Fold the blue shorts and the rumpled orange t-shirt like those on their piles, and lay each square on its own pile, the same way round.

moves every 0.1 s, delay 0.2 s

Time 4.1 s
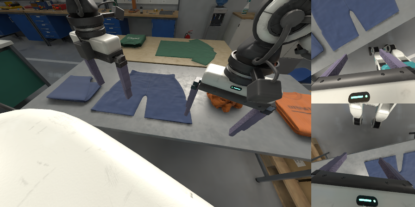C548 R544571297500600500414499551128e604515253 L465561325500600500586500449128e393497302 E531549

hold
B500500502
B500500507
B501500515
B501500522
B501500529
L499500500 B502500536
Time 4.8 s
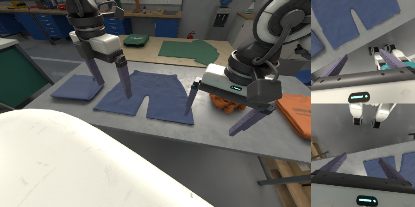C548 R544571297499600500414499551128e605515252 L465561325500600500586500449128e394497303 E531549

R499500500 B502500543
B502500549
B503500554
B503500560
R500500501 L500500500 B503500565
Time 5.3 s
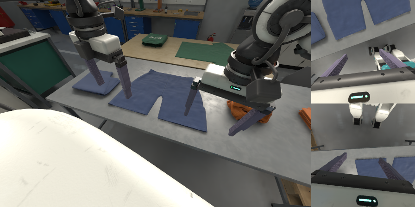C548 R544571297499600500414499551128e605515251 L465561325500600500586500449128e395498304 E531549

B503500569
B504501572
B504501575
L499500500 B504500578
B504500581
